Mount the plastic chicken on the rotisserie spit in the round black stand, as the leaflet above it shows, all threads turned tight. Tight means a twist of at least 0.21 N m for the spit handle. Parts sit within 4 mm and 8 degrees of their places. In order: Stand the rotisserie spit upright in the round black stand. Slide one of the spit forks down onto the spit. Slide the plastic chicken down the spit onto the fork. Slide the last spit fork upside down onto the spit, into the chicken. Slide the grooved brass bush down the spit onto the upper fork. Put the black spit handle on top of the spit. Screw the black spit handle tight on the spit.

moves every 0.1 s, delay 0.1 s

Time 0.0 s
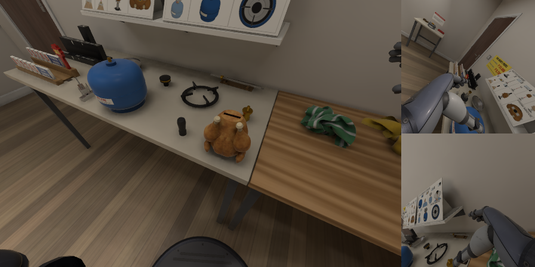C548 R601535325423534553544469584096t515488623i521606624m504606625r487607622l472604602e632585223 L399508334533524591594497467096t515512623i521394624m504394625r487393622l472396602e363558256 E503548

hold
R500498500 L500499500
R500495500e500495500 L500495500e500495500
R500490500e500490500 L500490500e500491501
R500486500e499486500 L500485500e500486501
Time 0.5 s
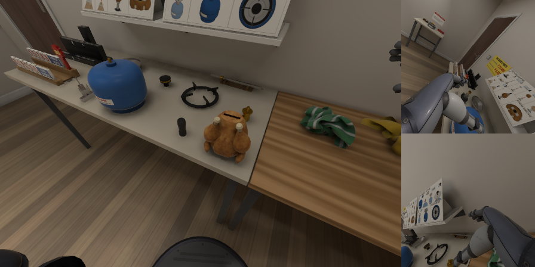C548 R601534325423534553544469584096t515488623i521606624m504606625r487607622l472604602e633585223 L399508334533524591594497467096t515512623i521394624m504394625r487393622l472396602e363558255 E503548

R500482500e499482500 L500482500e500482501
R500478500e500478500 L500477499e500477499
R500474499e502475501 L500474500e499471495
R500474499e502476501 L500475500e498470492
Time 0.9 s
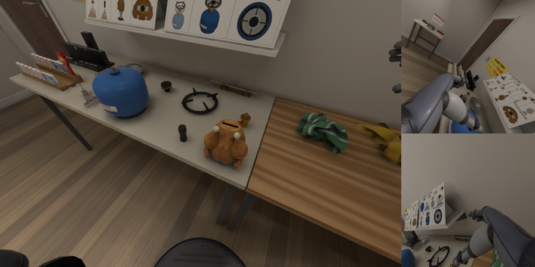C548 R601534325423534553544469584096t515488623i521606624m504606625r487607622l472604602e633584223 L399507334533524591594497467096t515512623i521394624m504394625r487393622l472396602e363556254 E503548

R500478500e501478501 L500478500e499476496
R500480500e500480500 L500480500e500479499
R500481500e499481500 L500481500e500482502
R500478500e500479500 L500478500e500478500
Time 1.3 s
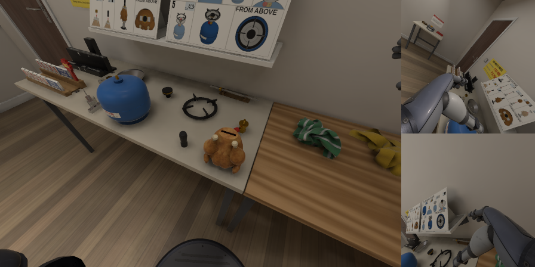C548 R601533325423534553544469584096t515488623i521606624m504606625r487607622l472604602e633584224 L399506334533524591594497467096t515512623i521394624m504394625r487393622l472396602e363555253 E503548

R500479500e500479500 L500479500e500479501
R500479500e500479500 L500479499e500479499
R500480500e500480499 L500480500e500481502
R500481500e500480500 L500481500e500482502
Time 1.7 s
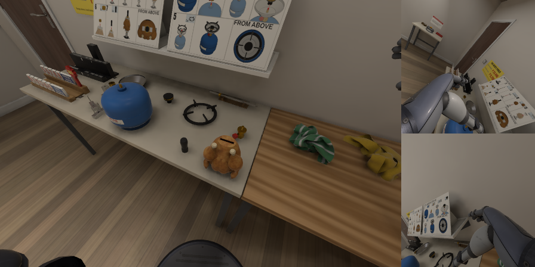C548 R601533325423534553544469584096t515488623i521606624m504606625r487607622l472604602e633584224 L399506334533524591594497467096t515512623i521394624m504394625r487393622l472396602e363555253 E503548

R500482500e500482500 L500481500e500482501
R500481500e500482500 L500481500e500481499
R500481500e500481500 L500481500e500482500
R500480500e500480500 L500481500e500480499
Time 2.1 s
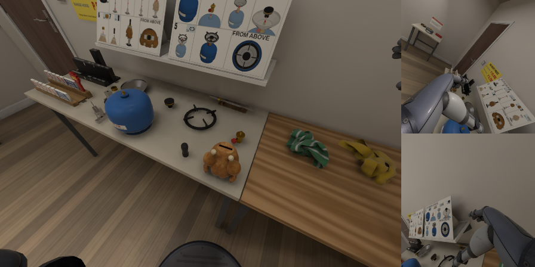C548 R601533325423534553544469584096t515488623i521606624m504606625r487607622l472604602e633583224 L399506334533524591594497467096t515512623i521394624m504394625r487393622l472396602e363555253 E503548

R500480500e500480500 L500480500e500479499
R500481500e499481500 L500481500e500482502
R500480500e499480500 L500480500e501482503
R500478500e500478500 L500478500e500478501
